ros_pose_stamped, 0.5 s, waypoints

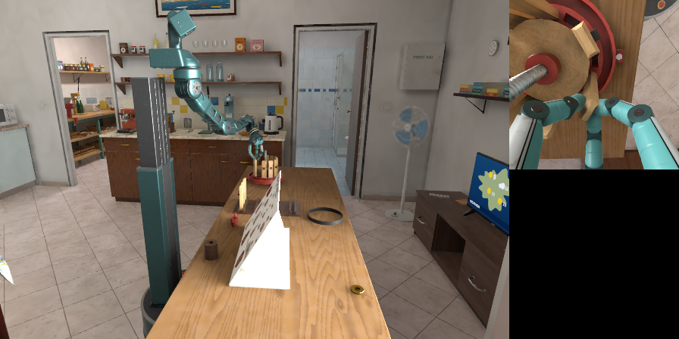R 373 432 141, -1 2 -100, -83 56 2, 6, tips 0 -20 153, 6 3 150, -7 4 148. Base. Camera 530 -1554 635, -8 96 -28, 100 8 0
pose: {position: {x: 0.3730, y: 0.4321, z: 0.1409}, orientation: {x: 0.470, y: -0.883, z: -0.011, w: 0.000}}
gripper: {position: 0.0063}
thumb: {thumb_x: 0.0000, thumb_y: -0.0197, thumb_z: 0.1528}
index: {index_x: 0.0060, index_y: 0.0035, index_z: 0.1497}
middle: {middle_x: -0.0067, middle_y: 0.0039, middle_z: 0.1483}
base: {forward: 0.0000, left: 0.0000, turn_left: 0.000}

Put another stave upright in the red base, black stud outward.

pose: {position: {x: 0.3725, y: 0.4326, z: 0.1423}, orientation: {x: 0.469, y: -0.883, z: -0.009, w: -0.001}}
gripper: {position: 0.0287}
thumb: {thumb_x: 0.0000, thumb_y: -0.0275, thumb_z: 0.1520}
index: {index_x: 0.0200, index_y: 0.0121, index_z: 0.1511}
middle: {middle_x: -0.0184, middle_y: 0.0109, middle_z: 0.1505}
base: {forward: -0.0001, left: 0.0000, turn_left: -0.001}
